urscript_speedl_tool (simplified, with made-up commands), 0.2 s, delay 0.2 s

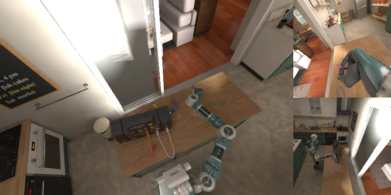R 306 1059 710, -10 56 83, 100 7 7, 1, tips 17 34 106, 19 55 109, 7 46 62, -10 43 56, -22 42 51. Base. Camera 2213, -12 84 53, 99 14 0

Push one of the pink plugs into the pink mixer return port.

speedl(in_tool([0.207, -0.022, -0.107, 0.20, 0.31, -0.06]), a=5)
rq_move(255)
set_thumb([0.000, 0.000, 0.000])
set_index([0.000, 0.000, 0.000])
set_middle([0.000, 0.000, 0.000])
set_ring([0.000, 0.000, 0.000])
set_little([0.000, 0.000, 0.000])
set_base([0.000, 0.000, 0.00])
